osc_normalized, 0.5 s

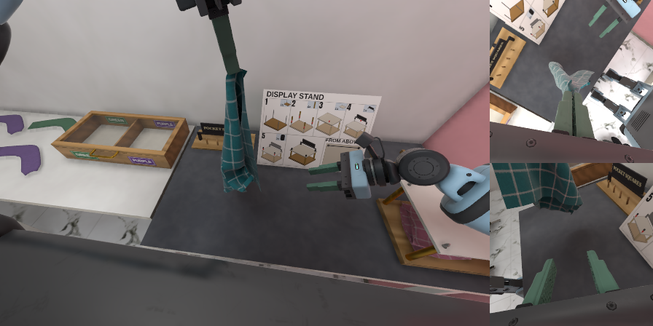R 438 -134 1000, 14 81 -58, 98 -17 -1, 45. L 437 73 1278, 5 -20 -98, -94 -35 2, 2. Base. Head 8 50. Camera 144 11 1389, 64 9 -77, 14 -99 0

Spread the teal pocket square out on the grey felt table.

[0.000, 0.000, 0.000, 0.000, 0.000, 0.000, 0.18, 0.000, 0.000, 0.000, 0.000, 0.000, 0.000, 1.00, 0.000, 0.000, 0.000, 0.000, 0.000]
